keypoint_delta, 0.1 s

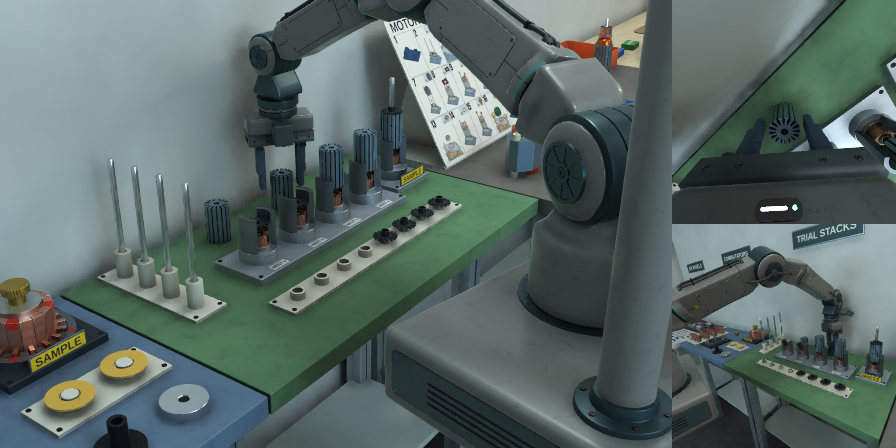R -103 577 1404, 0 100 0, 97 0 25, 54. Camera 1407, -1 43 90, 100 1 0

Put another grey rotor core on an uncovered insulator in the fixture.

R500500500539500510461500490
